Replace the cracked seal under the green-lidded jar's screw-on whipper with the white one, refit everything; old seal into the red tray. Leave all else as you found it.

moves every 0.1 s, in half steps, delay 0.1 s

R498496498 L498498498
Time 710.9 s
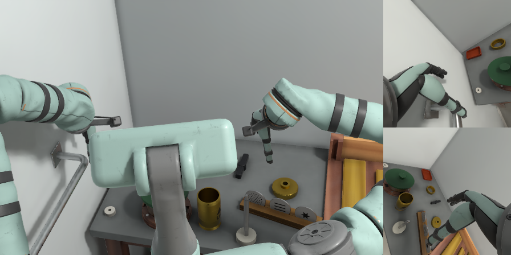C538 R527698483500600500479500598081t513490603i518589604m503590605e601666434 L433698489500600500520500402081t513510603i518411604m503411605e413614408

B500496500
B499485500
B497471500
B496458500
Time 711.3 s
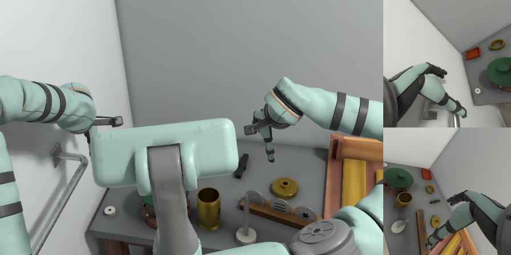C538 R529698484501600500479500598081t513490603i518589604m503590605e603666434 L435699490501600500520500402081t513510603i518411604m503411605e416614409

B495449500
B494443500
B494441501
B495443501
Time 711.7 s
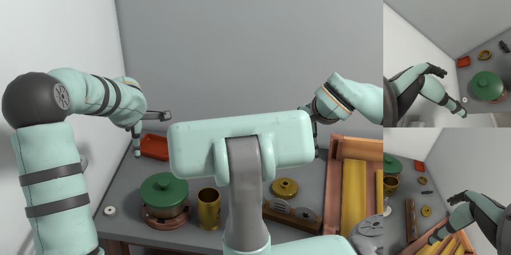C538 R558698487500600500479500598081t513490603i518589604m503590605e631666437 L463698493499600500520500402081t513510603i518411604m503411605e443614411

B495449500
B496458500
R493496495 B497471500
B499485500
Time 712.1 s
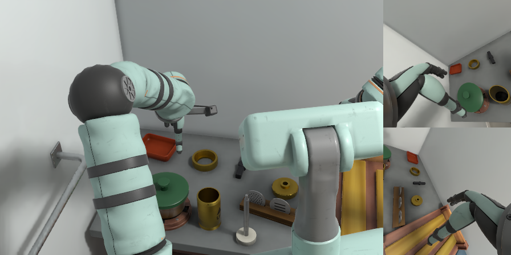C538 R575698489499600500479500598081t513490603i518589604m503590605e647666440 L481698495499600500521500402081t513510603i518411604m503411605e459614413

L489498494
hold
hold
hold
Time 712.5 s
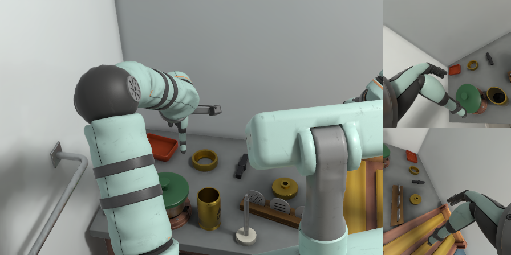C538 R575698489500600500479500598081t513490603i518589604m503590605e650666440 L481699495500600500521500402081t513510603i518411604m503411605e462614414

hold
hold
hold
hold
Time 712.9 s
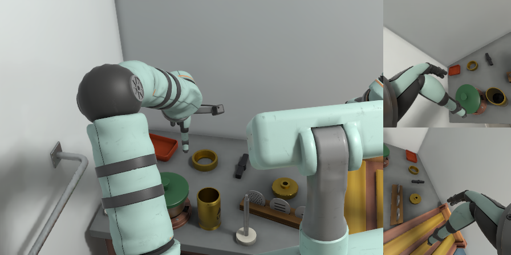C538 R577698489500600500479500598081t513490603i518589604m503590605e651666440 L483698495499600500521500402081t513510603i518411604m503411605e463614414

hold
R496498499 L499498496
R495506507500502500500t500506501i500494501m500494500 L507496493500500498500
R490518517500504500500t500511501i500489501m500488500 L520494488503498496500e496502501
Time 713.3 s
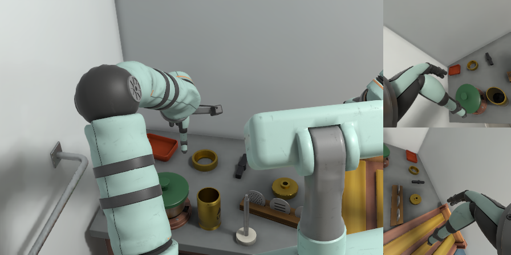C538 R576699489500600500479500598081t513490603i518589604m503589605e651666440 L482698495500600500521500402081t513510603i518411604m503411605e463614414

R487538535500508500500t500511501i500488501m500488500 L545494482503498492500e496504503
R487556553502510500500t500512500i500489500m500488500 L570492477503498490500e499506506
R488564559502510500500t500511500i500489500m500488500 L588492473504498488500e503508510
R489562557502510500500t500511500i500490500m500489500 L597490470506498489500e506510515
